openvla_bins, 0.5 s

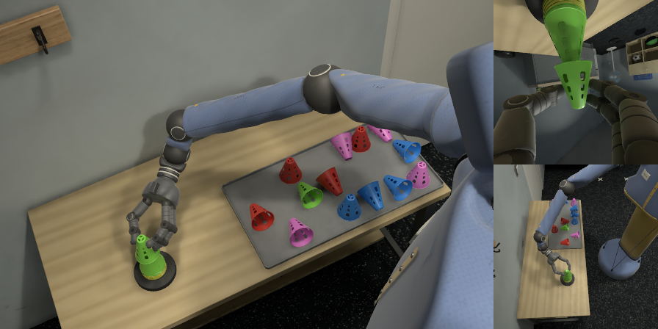R -278 205 1620, -30 91 -28, 88 15 -45, 38, tips 0 -31 176, 15 31 178, -15 29 178. Base. Camera 1570, -8 -59 -80

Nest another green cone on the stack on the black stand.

130 154 164 128 128 128 39 128 128 128 128 128 128 128 128 128 128 128 128
